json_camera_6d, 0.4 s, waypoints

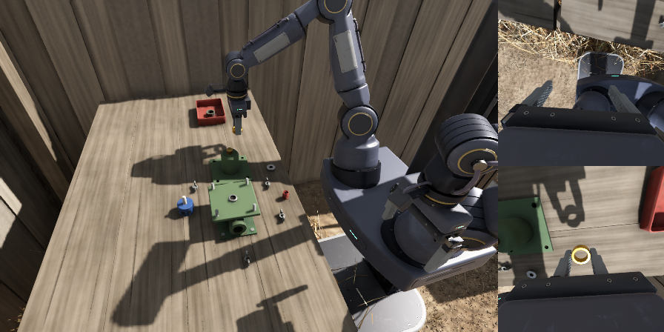R -41 -133 1011, -1 75 66, -19 -65 73, 35. L 306 137 553, 0 75 66, -29 -63 72, 110. Base. Camera 641, 0 -75 -66
{"right": {"position": [-0.041, -0.133, 1.011], "rotation": [-0.981, 0.120, -0.154, -0.195, -0.650, 0.734], "gripper": 0.035}, "left": {"position": [0.306, 0.137, 0.553], "rotation": [-0.958, 0.188, -0.216, -0.287, -0.635, 0.718], "gripper": 0.110}, "base": [0.000, 0.000, 0.000]}

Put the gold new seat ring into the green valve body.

{"right": {"position": [-0.042, -0.081, 0.873], "rotation": [-0.981, 0.122, -0.153, -0.196, -0.650, 0.734], "gripper": 0.020}, "left": {"position": [0.306, 0.138, 0.552], "rotation": [-0.958, 0.188, -0.216, -0.287, -0.635, 0.718], "gripper": 0.110}, "base": [0.000, 0.000, 0.000]}
